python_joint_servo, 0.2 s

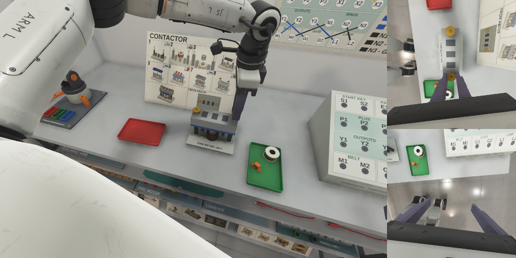R joints 121 64 -100 123 -69 98 -121, 350 -267 254, 0 0 -100, 0 -100 0, 128. L joints 110 17 -119 74 -64 75 159, 545 110 159, 0 0 -100, 94 35 0, 25. Torso joints 346. Base. Head 29 49. Camera 138 38 532, 57 32 -76, 49 -87 0
right.servo_j([2.109, 1.123, -1.744, 2.153, -1.205, 1.706, -2.107])
right.gripper.move(0.128)
left.servo_j([1.928, 0.300, -2.081, 1.288, -1.118, 1.304, 2.772])
left.gripper.move(0.025)
torso.move(0.346)
base.move(0.000, 0.000, 0.000)
head.move(0.513, 0.860)

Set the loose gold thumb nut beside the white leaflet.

right.servo_j([2.108, 1.121, -1.744, 2.152, -1.205, 1.705, -2.107])
left.servo_j([1.931, 0.325, -2.059, 1.254, -1.121, 1.347, 2.601])
left.gripper.move(0.000)
head.move(0.512, 0.859)
